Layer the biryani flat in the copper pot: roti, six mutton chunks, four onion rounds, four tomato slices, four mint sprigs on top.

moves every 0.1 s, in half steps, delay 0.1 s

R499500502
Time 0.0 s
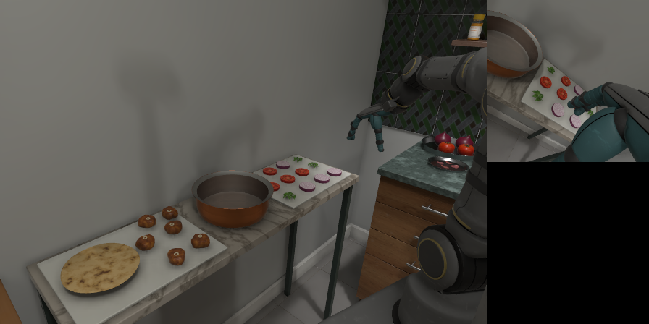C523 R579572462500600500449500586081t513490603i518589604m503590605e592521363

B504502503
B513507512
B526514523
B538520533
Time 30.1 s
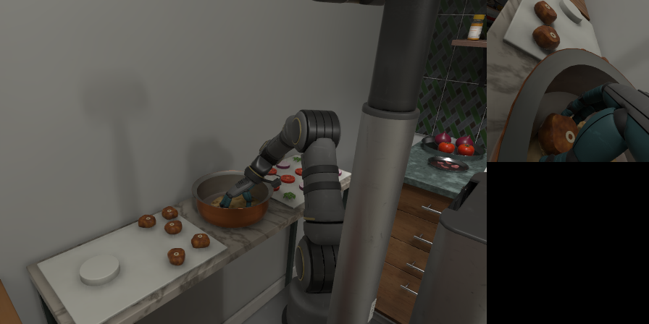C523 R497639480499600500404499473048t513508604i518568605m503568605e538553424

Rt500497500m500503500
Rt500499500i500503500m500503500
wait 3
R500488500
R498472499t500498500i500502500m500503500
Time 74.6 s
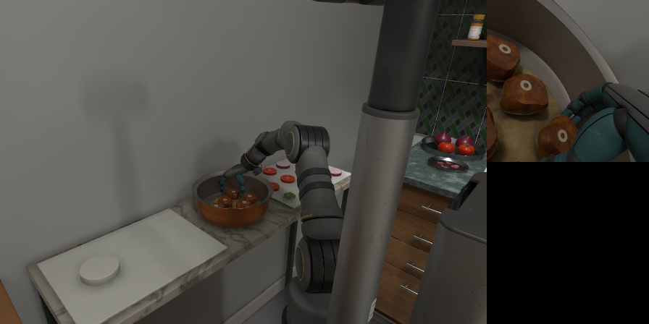C523 R492638512499600500403499525051t512506605i518570605m503569606e537566437

Rt500500499
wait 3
Rm500500499
hold
R500498500
R500486500
R502472496500502500500t500498500i500502500m500503500
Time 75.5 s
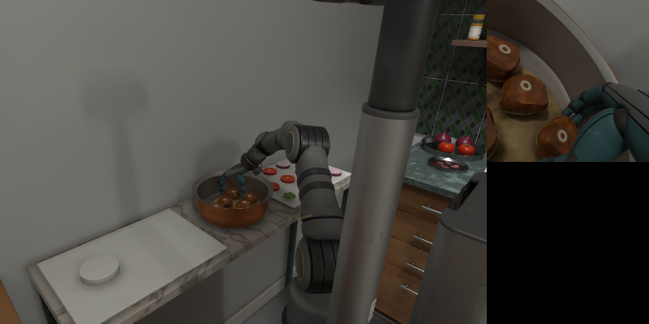C523 R492638512499600500403499525053t512506604i518572605m503572605e537566437

R512452488500510500500t500492501i500508500m500508501
R521436477500522500500
R534426467500532500500m500506500
R540426459500538500500
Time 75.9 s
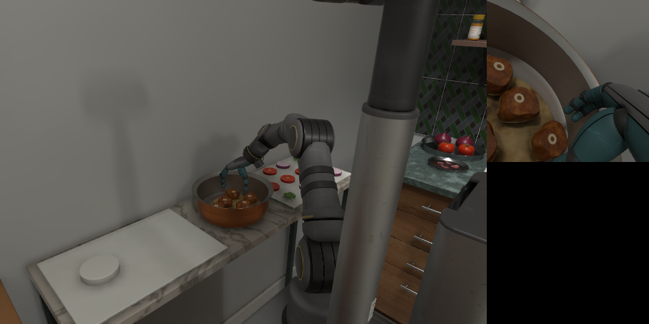C523 R495629509499600501406499533067t512499605i518579606m503579606e537560432

R551434450500540500500
R556446444500542500500
R559462441498540499500
R556476444498536499500
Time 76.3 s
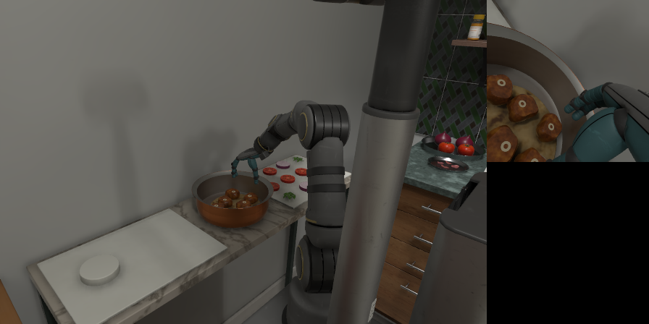C523 R503619501499600502415498553069t512498605i518580606m503580605e539548416

R544486456498526499500
R531494470500518500500
R515498485
R504500495498504499500
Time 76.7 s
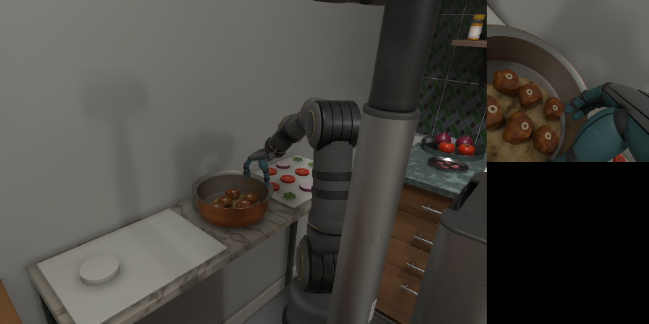C523 R512615492499600502428498569069t512498605i518580606m503580605e540543403

hold
R499500502
hold
hold
B500495500
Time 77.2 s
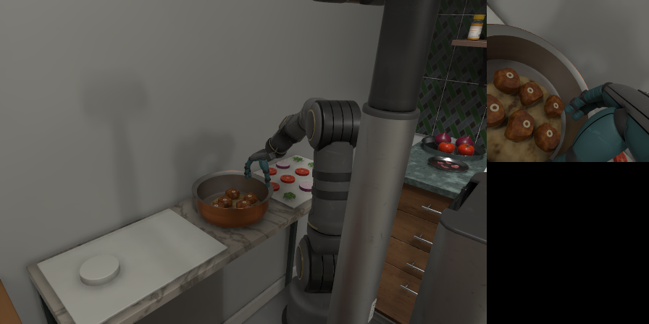C523 R512615492499600501428499570069t512498605i518580606m503580605e540543402

B499487500
B498478500
B498469500
B498460500
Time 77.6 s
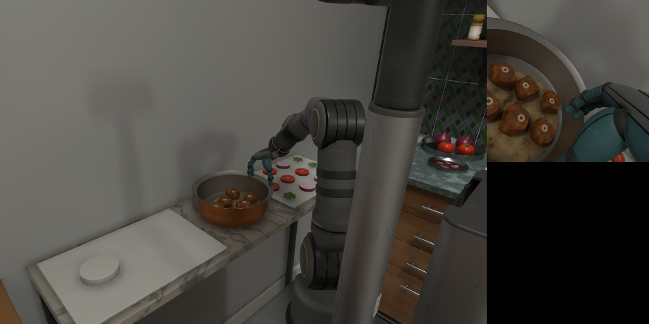C523 R516615495499600501428499570069t512498605i518580606m503580605e544543405

B497452500
B496446500
B496440500
B496436500
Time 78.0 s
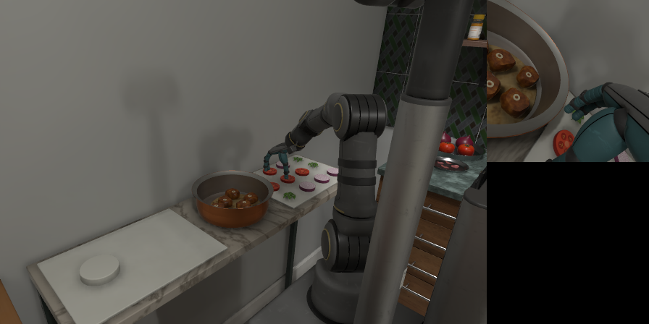C523 R531615508499600501428499570069t512498605i518580606m503580605e559543418

B496433501
B496431501
B496430500
B495430500
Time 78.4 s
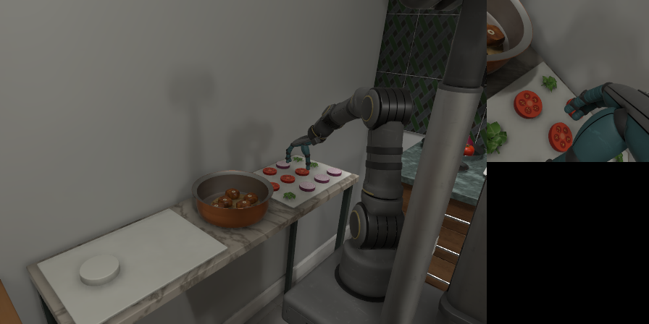C523 R551615528499600501428499569069t512498605i518580606m503580605e580543438

B495432500
B496436500
B496440500
B497445500
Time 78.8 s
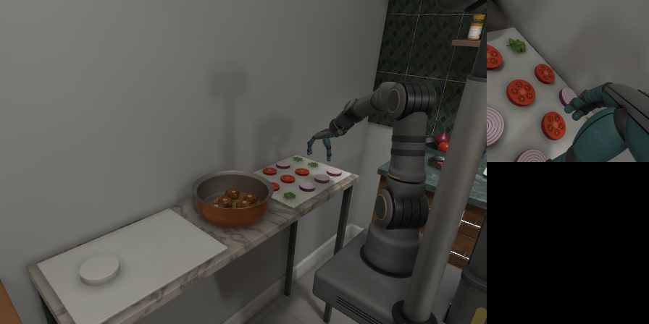C523 R573615547499600501428499569069t512498605i518580606m503580605e601543457

B497452500
B497460501
B498468501
B499476500
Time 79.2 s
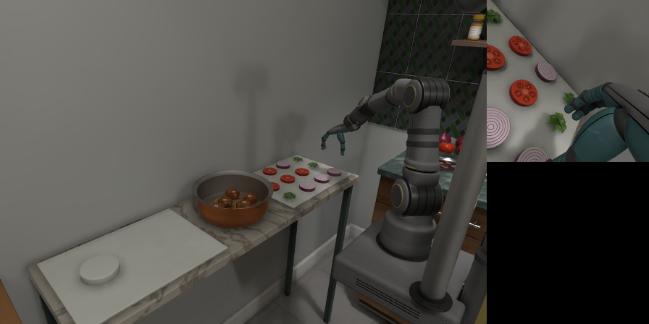C523 R589615562499600501428499569069t512498605i518580606m503580605e617543472

B499485500
hold
hold
hold
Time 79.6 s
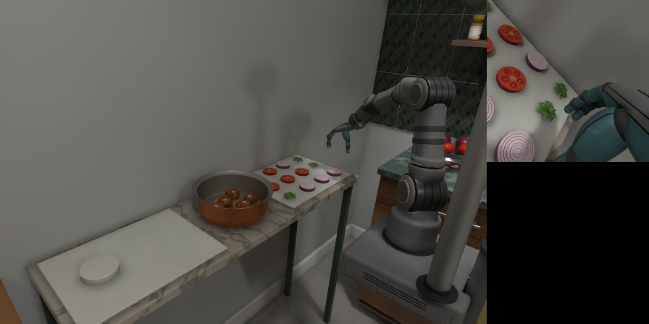C523 R594615567499600501428499569069t512498605i518580606m503580605e622543477

hold
hold
R500512500
R500528500
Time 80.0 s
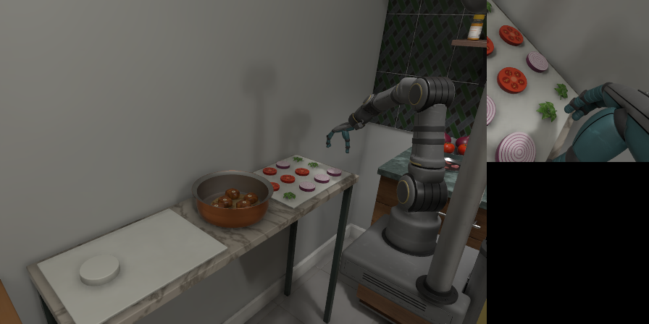C523 R594615566499600501428499569069t512498605i518580606m503580605e622543476

R498558499
R498580499
R498594499
R500590500
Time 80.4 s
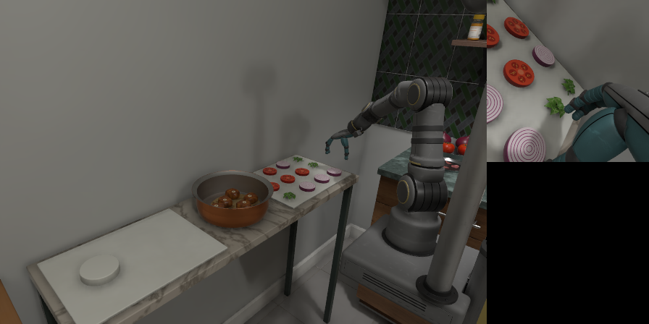C523 R593624566499600501428499569069t512498605i518580606m503580605e622544480

R500570500
R500546500
R500522500
hold
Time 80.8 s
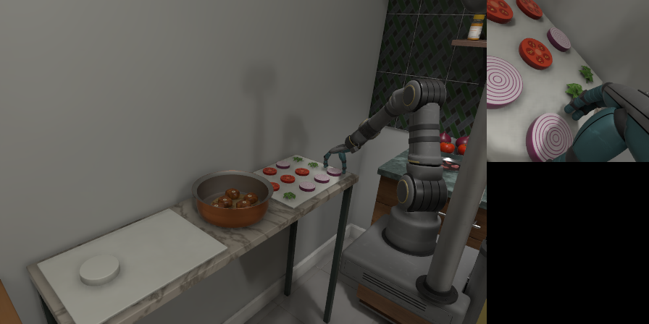C523 R593638566499600501428499569069t512498605i518580606m503580605e623546486

hold
hold
R499502502
R499508502
R499512502
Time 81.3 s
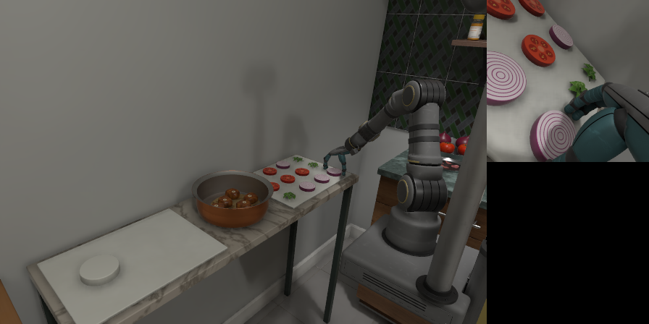C523 R593639566499600501428499569069t512498605i518580606m503580605e623547487

R500512500
R500512500
R500500500t500501500i500498500m500499500
Rt500503500i500497500m500498500
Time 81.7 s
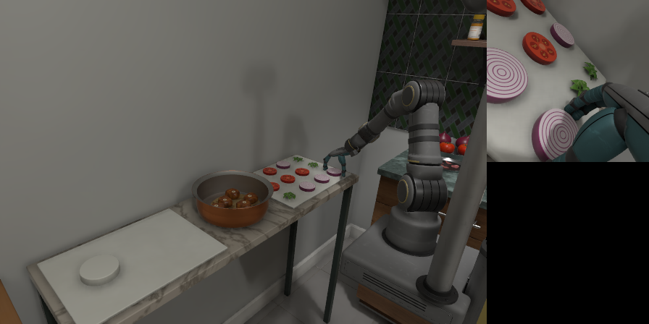C523 R593640566499600501428499569069t512498605i518580606m503580605e623547488

hold
Rt500504500
hold
Rt501504500
Ri500498500m500497500
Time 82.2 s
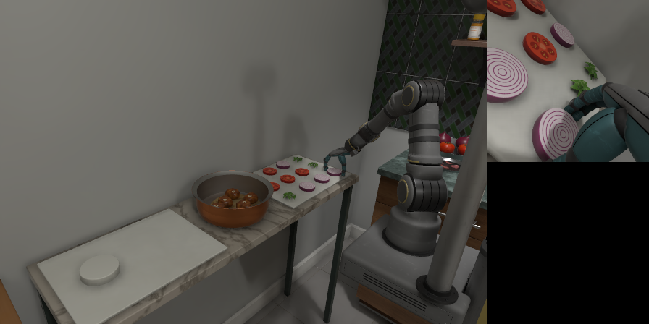C523 R594640566499600501428499569064t512501605i518577606m503579605e623547487

R497498501501502503500i500497500
Rt500503500i500497500m500497500
Rt500503500i500497500m500497500
R500498500t500504500i500497500
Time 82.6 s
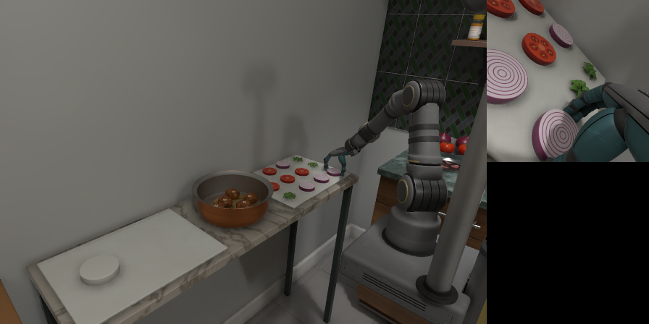C523 R593640566498600501429498570059t513504605i518574605m503576605e623547487

Rm500497500
Rt500504500i500497500
R500494500i500496500m500498500
R498482499m500498500
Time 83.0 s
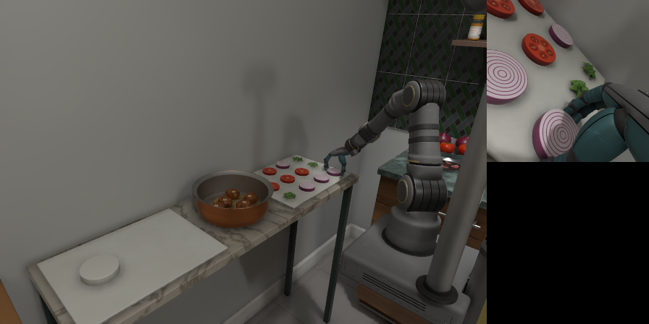C523 R593640566498600501429498570056t513505605i518573605m503573605e623547487

R486468492500498500500t500504500
R461456474500496500500i499496500
R437452454500492500500
R420452440500488500500
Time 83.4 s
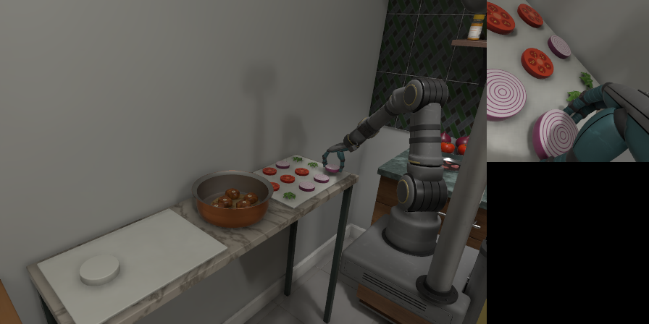C523 R589634563498600501427498569055t512505605i518573605m503572605e622545483

R413454435500486500500
R410458431498486499500
R408458431498486499500
R408458432500486500500
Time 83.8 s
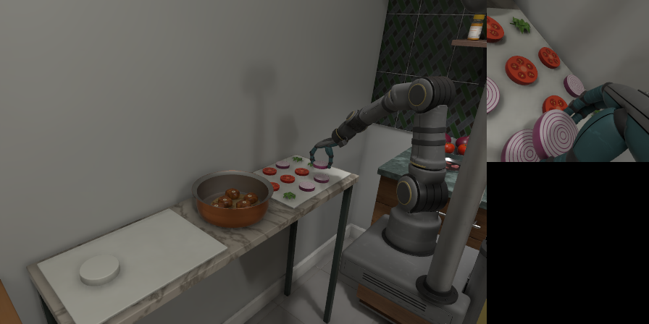C523 R573626551499600501422498563055t512505605i517573605m503572605e620542473

R408460432500486500500
R408464432500486500500
R407472430498486499500
R405480429499486502500
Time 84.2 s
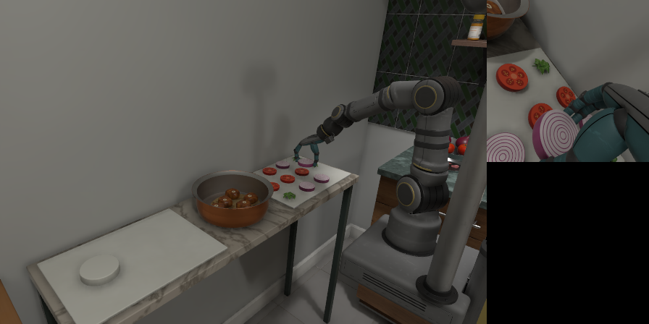C523 R556619538499600501417498555055t512505605i517573605m503572605e619541465

R403488428499486502500
R403494428499486502500
R402498430500486500500
R402500430500486500500
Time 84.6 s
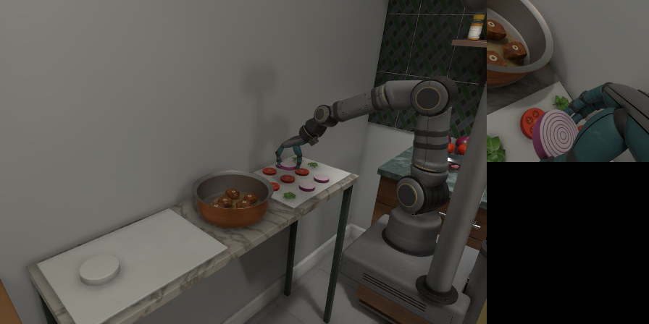C523 R538616524499600501412498548055t512505605i517573605m503572605e618541464

R403500428500486500500
R403500428499486502500
R405498429499486502500
R408500432499486502500
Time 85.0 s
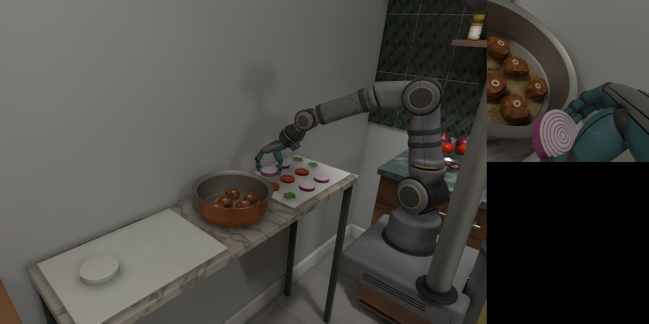C523 R520617511499600501408499539055t512505605i517573605m503572605e613542469

R421500443500490500500
R444500459500492500500
R468498475
R485498489
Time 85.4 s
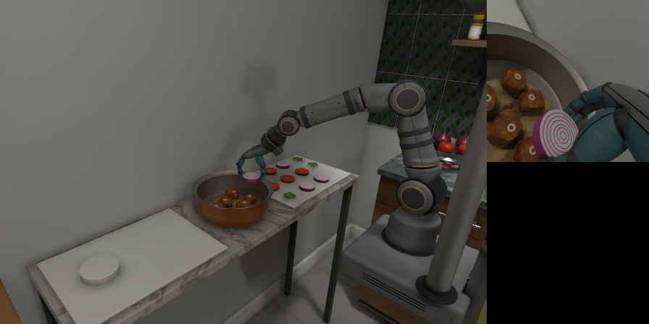C523 R507617501499600501406499533055t512505605i517573605m503572605e605545474

hold
hold
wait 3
R503498503
hold
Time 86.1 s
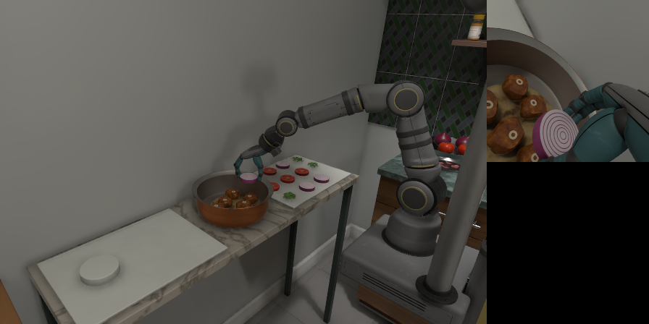C523 R506617500499600501406499533055t512505605i517573605m503572605e604545474

hold
hold
R501510503
R501522503
R502546501
